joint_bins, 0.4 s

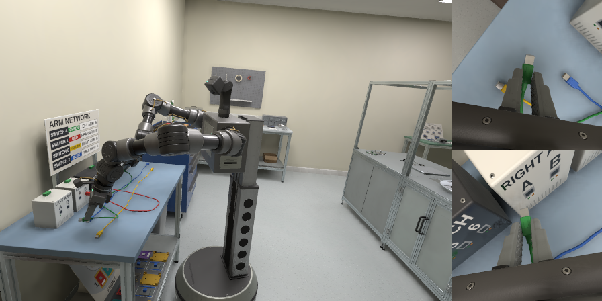R joints 110 -1 -136 100 -71 -13 54, 595 -188 922, 47 -41 -78, -70 -71 -5, 13. L joints 106 41 -122 86 -51 -3 -36, 670 361 939, 41 -3 -91, 13 -99 8, 13. Torso joints 721. Base. Camera 441 1295 1476, -30 -92 -27, -95 29 9

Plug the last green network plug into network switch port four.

122 114 144 108 136 116 70 1 121 105 124 100 142 150 75 1 127 128 128 128
